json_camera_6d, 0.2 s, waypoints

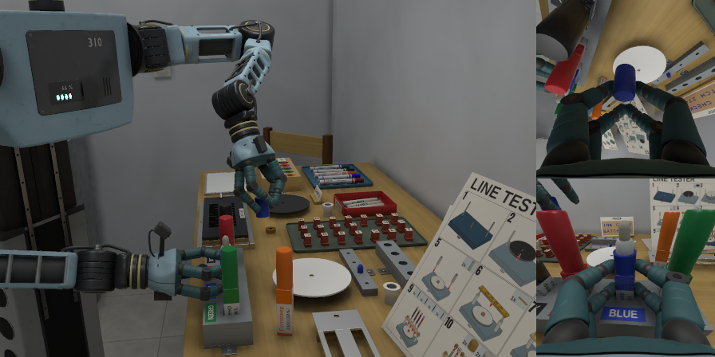R -77 168 854, 98 4 19, 17 28 -94, 19, tips 18 -18 130, 19 17 131, -19 16 130, -19 -18 131. L 0 46 944, 32 94 -15, 81 -19 56, 16, tips 19 15 129, 19 -18 130, -19 -4 129, -19 4 130. Base. Camera 487, -2 -96 -29
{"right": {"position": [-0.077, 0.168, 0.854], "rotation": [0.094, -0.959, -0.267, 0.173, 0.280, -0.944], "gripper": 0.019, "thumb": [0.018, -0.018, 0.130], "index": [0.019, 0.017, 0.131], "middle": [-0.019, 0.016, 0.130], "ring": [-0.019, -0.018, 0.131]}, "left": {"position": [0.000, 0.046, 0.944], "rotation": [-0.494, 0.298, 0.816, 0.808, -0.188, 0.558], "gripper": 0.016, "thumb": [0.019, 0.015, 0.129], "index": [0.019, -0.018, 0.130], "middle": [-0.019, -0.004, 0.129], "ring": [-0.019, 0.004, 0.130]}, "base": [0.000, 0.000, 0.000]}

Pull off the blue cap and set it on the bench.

{"right": {"position": [-0.076, 0.168, 0.854], "rotation": [0.094, -0.957, -0.274, 0.174, 0.287, -0.942], "gripper": 0.004, "thumb": [0.018, 0.020, 0.107], "index": [0.019, -0.035, 0.079], "middle": [-0.019, -0.033, 0.077], "ring": [-0.019, 0.034, 0.077]}, "left": {"position": [0.017, 0.101, 1.016], "rotation": [-0.496, 0.294, 0.817, 0.806, -0.193, 0.559], "gripper": 0.002, "thumb": [0.019, -0.020, 0.105], "index": [0.019, 0.033, 0.080], "middle": [-0.019, 0.041, 0.076], "ring": [-0.019, -0.041, 0.075]}, "base": [0.000, 0.000, 0.000]}
